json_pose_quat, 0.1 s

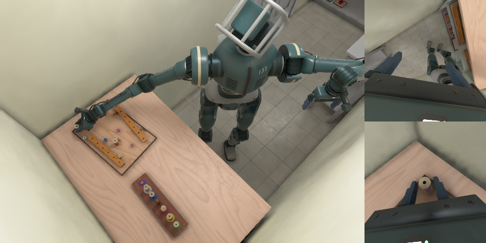R 149 -904 50, 12 -77 -63, -99 -15 0, 40. L 289 279 455, 0 0 -100, 0 -100 0, 110. Base. Camera 828 -302 1421, -45 0 -89, 3 100 -1
{"right": {"position": [0.149, -0.904, 0.050], "rotation": [0.278, 0.685, -0.587, 0.328], "gripper": 0.040}, "left": {"position": [0.289, 0.279, 0.455], "rotation": [0.001, -1.000, -0.001, 0.000], "gripper": 0.110}, "base": [0.000, 0.000, 0.000]}

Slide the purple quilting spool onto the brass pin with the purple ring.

{"right": {"position": [0.149, -0.904, 0.046], "rotation": [0.279, 0.686, -0.587, 0.328]}}
